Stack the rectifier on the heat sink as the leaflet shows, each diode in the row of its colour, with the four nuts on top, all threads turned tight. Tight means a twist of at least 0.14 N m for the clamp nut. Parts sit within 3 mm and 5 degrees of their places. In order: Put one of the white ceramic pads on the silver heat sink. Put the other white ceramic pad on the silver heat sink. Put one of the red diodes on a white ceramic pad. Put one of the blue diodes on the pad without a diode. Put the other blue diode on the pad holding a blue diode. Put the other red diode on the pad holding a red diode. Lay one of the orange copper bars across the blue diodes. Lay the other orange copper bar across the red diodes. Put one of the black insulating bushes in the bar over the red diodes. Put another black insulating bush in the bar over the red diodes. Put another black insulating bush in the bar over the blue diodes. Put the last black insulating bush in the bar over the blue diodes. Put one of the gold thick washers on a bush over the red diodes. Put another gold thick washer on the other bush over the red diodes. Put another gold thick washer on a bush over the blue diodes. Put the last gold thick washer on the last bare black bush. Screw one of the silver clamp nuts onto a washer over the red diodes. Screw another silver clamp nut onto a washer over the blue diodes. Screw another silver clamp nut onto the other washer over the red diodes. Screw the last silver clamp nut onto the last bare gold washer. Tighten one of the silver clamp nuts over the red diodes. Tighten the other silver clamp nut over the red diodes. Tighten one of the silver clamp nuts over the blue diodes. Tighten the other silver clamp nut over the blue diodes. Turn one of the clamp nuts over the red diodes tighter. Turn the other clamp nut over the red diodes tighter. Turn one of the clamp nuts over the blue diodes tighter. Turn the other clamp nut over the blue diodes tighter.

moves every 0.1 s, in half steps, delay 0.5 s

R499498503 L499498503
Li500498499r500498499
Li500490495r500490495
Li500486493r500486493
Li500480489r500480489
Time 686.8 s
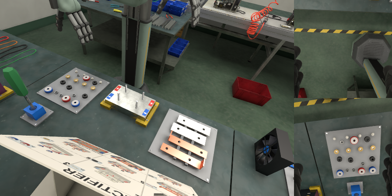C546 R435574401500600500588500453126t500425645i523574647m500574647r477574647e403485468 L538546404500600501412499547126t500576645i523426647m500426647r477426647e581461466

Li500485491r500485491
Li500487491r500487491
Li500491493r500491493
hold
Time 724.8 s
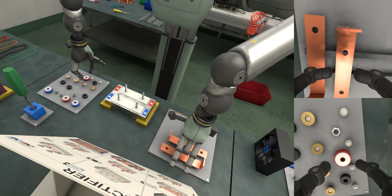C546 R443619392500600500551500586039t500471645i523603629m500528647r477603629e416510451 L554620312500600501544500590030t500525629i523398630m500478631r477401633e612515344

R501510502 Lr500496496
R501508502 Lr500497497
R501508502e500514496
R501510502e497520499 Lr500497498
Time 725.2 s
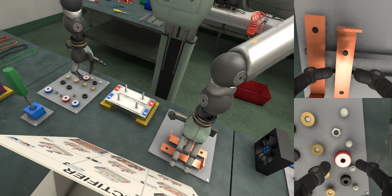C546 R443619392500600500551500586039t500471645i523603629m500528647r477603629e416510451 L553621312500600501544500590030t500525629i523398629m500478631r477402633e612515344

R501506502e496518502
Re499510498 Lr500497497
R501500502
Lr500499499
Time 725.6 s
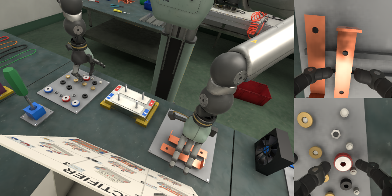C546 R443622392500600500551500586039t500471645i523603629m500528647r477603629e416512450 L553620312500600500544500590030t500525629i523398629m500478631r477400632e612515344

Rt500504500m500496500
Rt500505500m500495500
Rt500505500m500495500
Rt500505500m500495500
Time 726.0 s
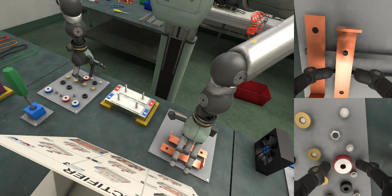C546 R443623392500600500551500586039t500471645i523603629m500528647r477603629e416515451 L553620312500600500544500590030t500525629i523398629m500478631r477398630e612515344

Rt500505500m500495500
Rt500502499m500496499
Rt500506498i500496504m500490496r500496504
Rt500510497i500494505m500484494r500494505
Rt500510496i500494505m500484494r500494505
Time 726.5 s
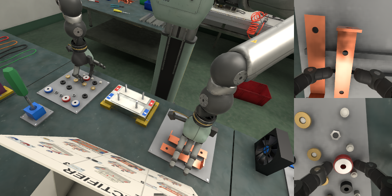C546 R443623392500600500551500586032t500474645i523603629m500524647r477603629e416515451 L553620312500600500544500590030t500525629i523398629m500478631r477397629e612515344

Rt500511497i500494505m500484495r500494505
Ri500494505r500494505
Rt500511497i500493505r500493505
Ri500494504r500494504
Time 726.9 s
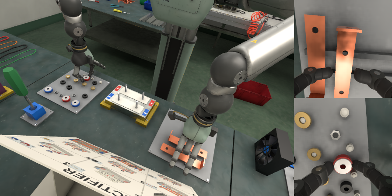C546 R443623392500600500551500586027t500477645i523601630m500521646r477601630e416515451 L553620312500600500544500590030t500525629i523398629m500478631r477397629e612515344

R501492502
R501480502i500495503r500495503
R504458500
R512436497i500495503m500483494r500495503
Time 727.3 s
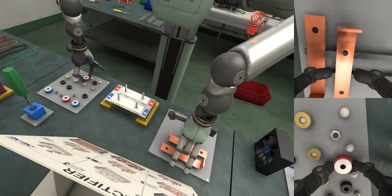C546 R443623392500600500551500586026t500477645i523594636m500521646r477594636e416515451 L553620312500600500544500590030t500525629i523398629m500478631r477397629e612515344

R526424489e509460492
R542422482e519456474
R563438473502502499500
R580468464
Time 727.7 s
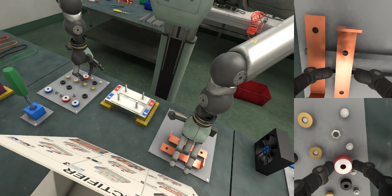C546 R443621392500600500551500586026t500478645i523588641m500521647r477588641e415514451 L553620312500600501544500590030t500525629i523398629m500478631r477397629e612515344

R592488456500504500500
R594496455500504500500
R593498458500504500500e552494423
R593500458
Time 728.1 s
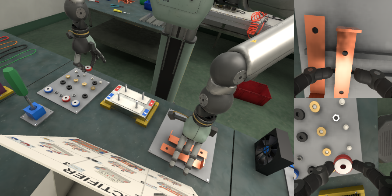C546 R448606390500600500551500586026t500478645i523584643m500521646r477584643e417506450 L553620312500600500544500590030t500525629i523398629m500478631r477397629e612515344

R591498459500504500500
R593498458e571484433
R590498457499504498500e579484436
R590498457e577498441
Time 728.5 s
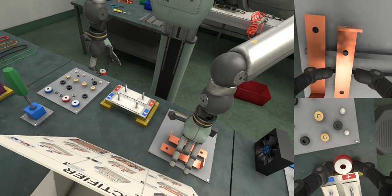C546 R470602379500600500554500584026t500478645i523584643m500521646r477584643e426504435 L553621312500600501544500590030t500525629i523398629m500478631r477397629e612515344

R587500460498502501500
R580498464498504501500
R563500473
R542502482
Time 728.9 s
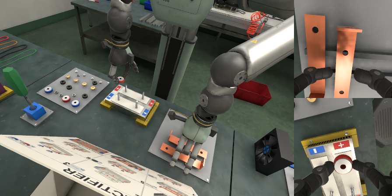C546 R490602369500600501556499583026t500478645i523584643m500521646r477584643e440502419 L553620312500600500544500590030t500525629i523398629m500478631r477397629e612515344

R521502493
hold
R499498503
hold
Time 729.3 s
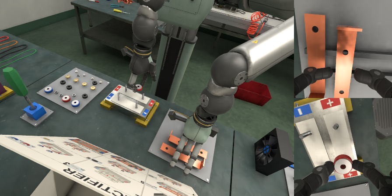C546 R509602360500600501558500581026t500478645i523584643m500521646r477584643e457502407 L554621312500600501544500590030t500525629i523398629m500478631r477397629e612515344

hold
hold
hold
R495498504
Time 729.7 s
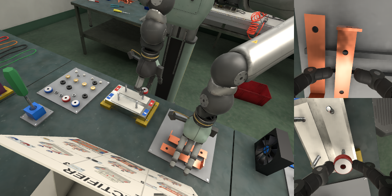C546 R513603358500600500558500581026t500478645i523584643m500521646r477584643e462504404 L554621312500600501544500590030t500525629i523398629m500478631r477397629e612515344

hold
hold
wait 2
R500502504
R501506506
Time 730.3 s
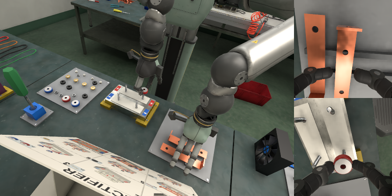C546 R513603358500600500558500581026t500478645i523584643m500521646r477584643e462503404 L554621312500600501544500590030t500525629i523398629m500478631r477397629e612515344

R501508506
R500508504
R500508504
R499508503
R499510503
R501508502
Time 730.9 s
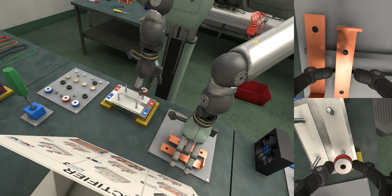C546 R513604359500600500558500581026t500478645i523584643m500521646r477584643e462504404 L554621312500600501544500590030t500525629i523398629m500478631r477397629e612515344

R501508502
R499508503
R499508503
R499508503
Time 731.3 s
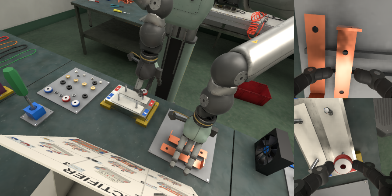C546 R513606359500600500558500581026t500478645i523584643m500521646r477584643e462505404 L554621312500600501544500590030t500525629i523398629m500478631r477397629e612515344

R499510503
R499510503
R499508503
R497508503
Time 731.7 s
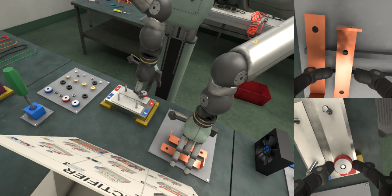C546 R513608359500600500558500581026t500478645i523584643m500521646r477584643e462507403 L554621312500600501544500590030t500525629i523398629m500478631r477397629e612515344

R497508503
R499508503
R502508504
R502506504
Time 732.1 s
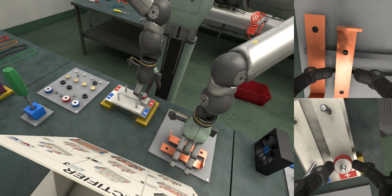C546 R513611359500600500558500581026t500478645i523584643m500521646r477584643e462508403 L554621312500600501544500590030t500525629i523398629m500478631r477397629e612515344

R499504503
R499500503
hold
hold
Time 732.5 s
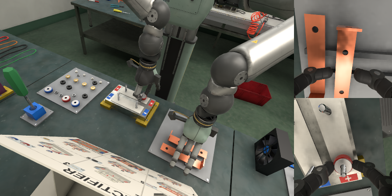C546 R513613359500600500558500581026t500478645i523584643m500521646r477584643e462510403 L554621312500600501544500590030t500525629i523398629m500478631r477397629e612515344

Rt500505499m500492498
Rt500499500m500499500
Rm500501500
hold
Rt500499500m500501500
hold
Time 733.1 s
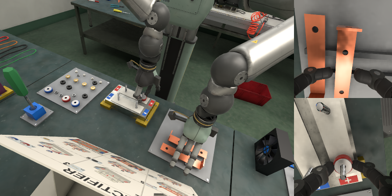C546 R513614359500600500558500581027t500477645i523584643m500522647r477584643e463511402 L554621312500600501544500590030t500525629i523398629m500478631r477397629e612515344

Rt500496500m500503500
hold
Rt500498500i500503498r500503498
Ri500511493r500511493
R499494503i500512492r500512492
R499488503i500511492r500511492
R499474503i500508494r500508494
R499456503i500507494r500507494e499468507
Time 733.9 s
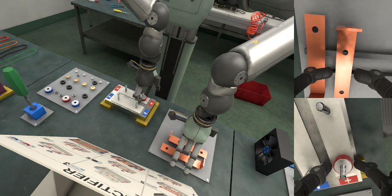C546 R513614359500600500558500581035t500473645i523584643m500525647r477584643e463511402 L554621312500600501544500590030t500525629i523398629m500478631r477397629e612515344

R480448504t500498500m500501500
R451454508500498500500
R423468509500496500500m500501500
R404486509500494500500i500501499r500501499
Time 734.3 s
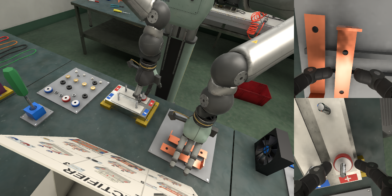C546 R513613359500600500558500581036t500473645i523596635m500526647r477596635e462510403 L554621312500600501544500590030t500525629i523398629m500478631r477397629e612515344

R395498510500494500500
R398500511500494500500
R398498511500496500500
R398498511500496500500e455494541
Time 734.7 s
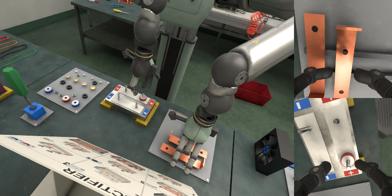C546 R506603359500600500557500582038t500471645i523602630m500527647r477602630e458503406 L554621312500600501544500590030t500525629i523398629m500478631r477397629e612515344

R396500512500494500500e460494539
R398500511500494500500e467498534
R397500509500496500500
R397500509500496500500
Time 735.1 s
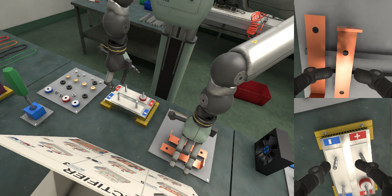C546 R486602361500600500554500584038t500471645i523602629m500527647r477602629e445501415 L553621312500600501544500590030t500525629i523398629m500478631r477397629e612515344

R399498508499494503500
R397498509499494503500
R397498509500496500500
R400500510500496500500e483520516
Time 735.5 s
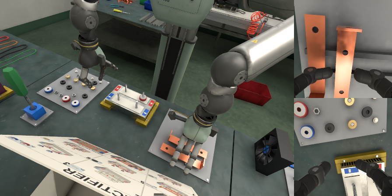C546 R461602363501600500550499586038t500471645i523602629m500527647r477602629e435500425 L554620312500600500544500590030t500525629i523398629m500478631r477397629e612515344

R398510511500494500500
R404524510
R424542506499498503500e494544492
R448562505499498503500e496556486
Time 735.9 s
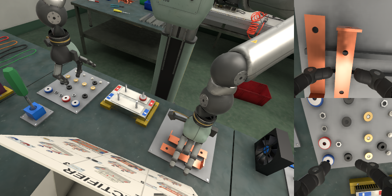C546 R438602365501600500547500588038t500471645i523602629m500527647r477602629e429500432 L554620312500600500544500590030t500525629i523398629m500478631r477397629e612515344

R470564506e500554485
R484544503e502544488
R493522503e501530493
hold
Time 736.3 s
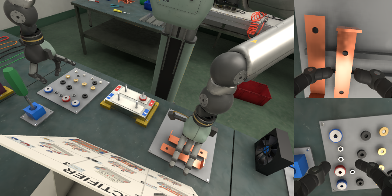C546 R416606366501600500544499590038t500471645i523602629m500527647r477602629e425505436 L553620312500600500544500590030t500525629i523398629m500478631r477397629e612515344

hold
R503498501
hold
R503502501
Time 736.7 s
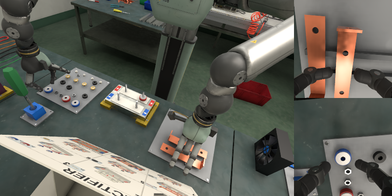C546 R410618367501600500543499590039t500471645i523602629m500527647r477602629e424515434 L553621312500600500544500590030t500525629i523398629m500478631r477397629e612515344

R505504502
R505506502
R503508501
R503510501
R501510502
